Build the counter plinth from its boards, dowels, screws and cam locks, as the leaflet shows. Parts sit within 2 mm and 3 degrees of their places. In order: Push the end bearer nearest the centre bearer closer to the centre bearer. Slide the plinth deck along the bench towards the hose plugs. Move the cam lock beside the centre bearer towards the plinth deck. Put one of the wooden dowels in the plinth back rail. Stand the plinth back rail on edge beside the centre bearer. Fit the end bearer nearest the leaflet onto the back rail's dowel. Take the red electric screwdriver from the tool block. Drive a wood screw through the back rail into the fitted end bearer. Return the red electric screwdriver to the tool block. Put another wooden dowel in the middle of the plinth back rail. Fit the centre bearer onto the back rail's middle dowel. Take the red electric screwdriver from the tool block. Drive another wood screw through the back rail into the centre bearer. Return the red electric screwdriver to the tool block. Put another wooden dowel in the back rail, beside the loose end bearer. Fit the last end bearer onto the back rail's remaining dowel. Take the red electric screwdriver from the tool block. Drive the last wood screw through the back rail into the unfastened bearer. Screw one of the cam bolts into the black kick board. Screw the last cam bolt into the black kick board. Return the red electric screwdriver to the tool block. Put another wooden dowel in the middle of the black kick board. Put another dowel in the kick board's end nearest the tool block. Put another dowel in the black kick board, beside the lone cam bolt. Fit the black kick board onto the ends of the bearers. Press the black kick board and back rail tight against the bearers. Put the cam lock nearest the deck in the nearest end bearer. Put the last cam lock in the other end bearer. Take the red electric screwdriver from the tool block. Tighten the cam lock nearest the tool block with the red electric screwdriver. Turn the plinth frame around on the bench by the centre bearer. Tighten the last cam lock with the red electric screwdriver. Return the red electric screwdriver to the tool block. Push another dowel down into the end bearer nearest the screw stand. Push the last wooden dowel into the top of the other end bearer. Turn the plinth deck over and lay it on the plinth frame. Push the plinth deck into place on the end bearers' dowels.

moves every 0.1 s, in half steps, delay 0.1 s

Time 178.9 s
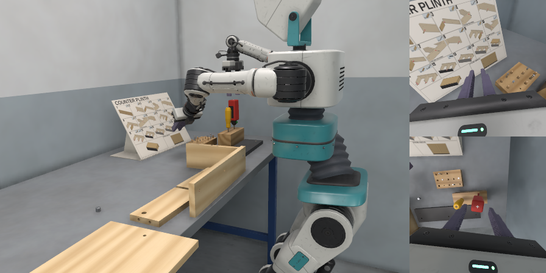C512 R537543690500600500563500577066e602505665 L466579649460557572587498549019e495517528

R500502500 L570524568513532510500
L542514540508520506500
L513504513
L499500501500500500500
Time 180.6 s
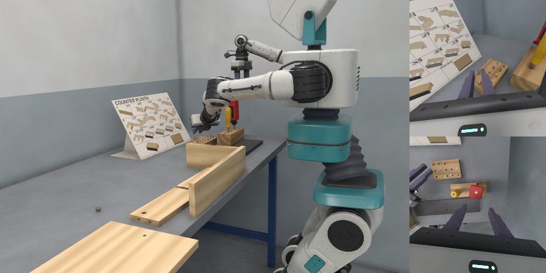C512 R547544685500600500563500577066e612505660 L488583655472550582595500532019e511525529

hold
hold
L500518500
L500534500
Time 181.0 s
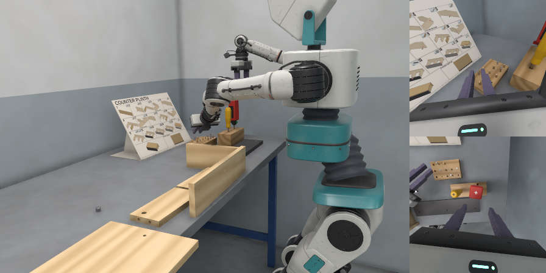C512 R547544685500600500563500577066e612505660 L488584655472550582595500532019e512526529

L501536501
L501528501
L500522500
L500518500
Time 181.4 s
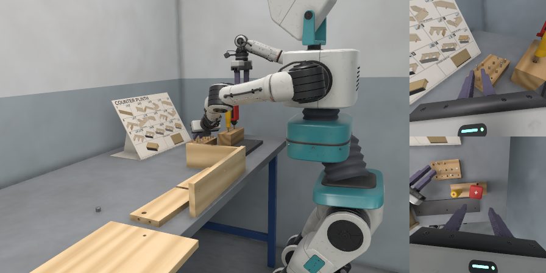C512 R547544685500600500563500577066e612505660 L488590655472550582595500532019e513530530

L499518501
L500516500
L500508500
hold
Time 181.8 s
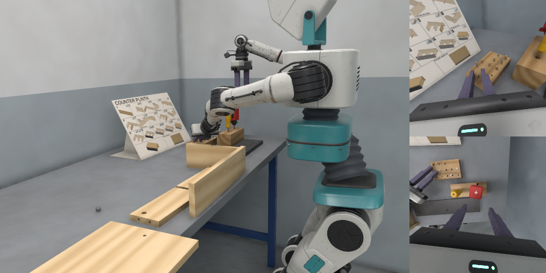C512 R547544685500600500563500577066e612505660 L488594655472550582595501532019e515533530

hold
L500500500500500500480
hold
hold
hold
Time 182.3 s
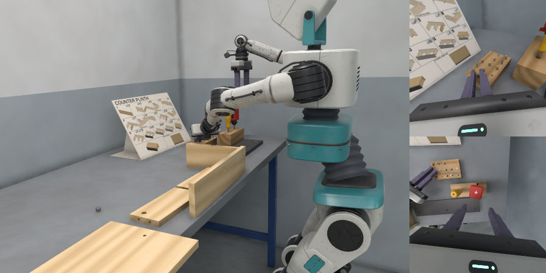C512 R547544685500600500563500577066e612505660 L488594655472550582595501532007e515533530

hold
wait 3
L500500500500500500510
L500502500500500500508
hold
